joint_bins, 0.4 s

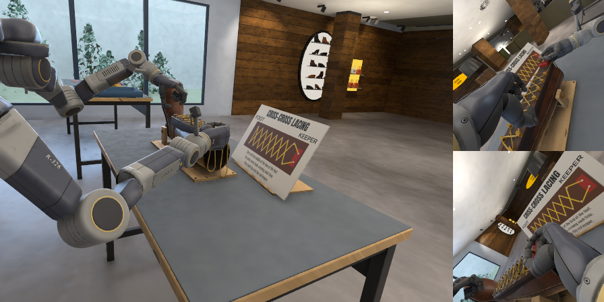R joints -3 43 -49 65 45 -2 81, 611 199 194, 11 99 10, 99 -11 -1, 0, tips 18 39 106, 19 54 109, 6 45 62, -10 43 56, -22 41 51. L joints 77 67 -54 85 98 -76 -39, 513 375 217, 27 -21 -94, -74 58 -34, 22, tips 17 -21 106, 17 -72 108, 6 -44 75, -10 -40 66, -22 -39 59. Torso joints 519. Base. Camera 338 -706 391, 33 90 -29, 95 -32 8

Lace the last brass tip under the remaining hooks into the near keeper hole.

127 127 132 131 127 125 127 1 127 118 136 126 138 136 128 127 132 128 128 130 128 127 130 128 128 128 128 128 128 128 93 126 135 132 127 120 132 128 128 128 128 128 128 128 128 128 128 128 128 128
